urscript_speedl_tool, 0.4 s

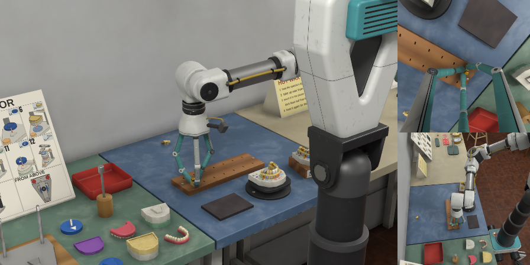R -18 840 1519, 0 100 0, -81 0 -59, 6, tips 0 -3 198, 12 5 199, -12 5 199. Base. Camera 869, 0 42 91, 100 1 0

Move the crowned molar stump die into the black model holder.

speedl(in_tool([0.012, -0.016, -0.050, 0.00, 0.00, -0.26]), a=5)
rq_move(255)
set_thumb([0.000, 0.000, 0.000])
set_index([0.000, 0.000, 0.000])
set_middle([0.000, 0.000, 0.000])
set_base([0.000, 0.000, 0.000])
